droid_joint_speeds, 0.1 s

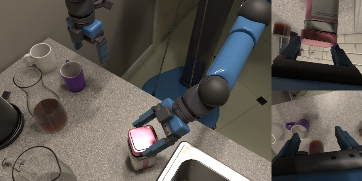R joints -7 36 80 0 -115 7, 621 -149 204, 0 0 -100, 0 100 0, 94. L joints 3 27 66 38 -53 -55, 745 137 141, 65 -46 -60, 62 78 7, 81. Torso joints 845. Camera 977 279 745, -47 -34 -81, -57 82 -1

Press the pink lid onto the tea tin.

[0.00, 0.00, -0.01, 0.00, 0.00, 0.00, 0.00, 0.00, 0.04, -0.17, 0.06, 0.10, -0.10, 0.25, 0.000]
